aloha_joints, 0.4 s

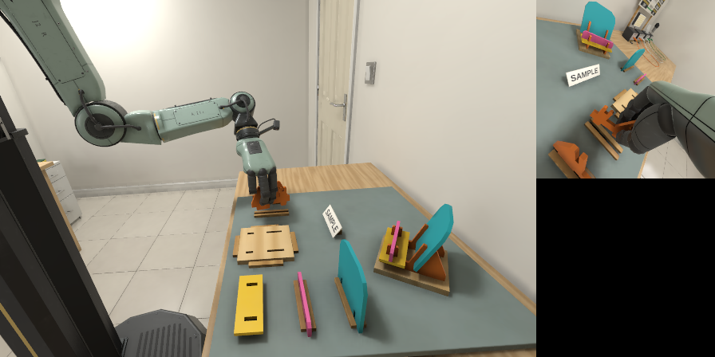R joints -5 6 90 -38 -98 89, 520 -92 914, -1 -2 -100, 1 -100 2, 1, tips 20 45 148, 30 65 150, 8 65 150, -13 50 70. Torso joints 829. Camera 381 -684 1241, 22 89 -41, 96 -27 -6
[-0.083, 0.103, 1.573, -0.669, -1.705, 1.559, 0.01, 0.020, 0.045, 0.148, 0.030, 0.065, 0.150, 0.008, 0.065, 0.150, -0.013, 0.050, 0.070, 0.829]

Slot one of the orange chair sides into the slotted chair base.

[0.002, -0.068, 1.752, -0.612, -1.331, 1.077, 0.00, 0.022, 0.062, 0.143, 0.028, 0.058, 0.147, 0.007, 0.057, 0.146, -0.013, 0.052, 0.068, 0.829]
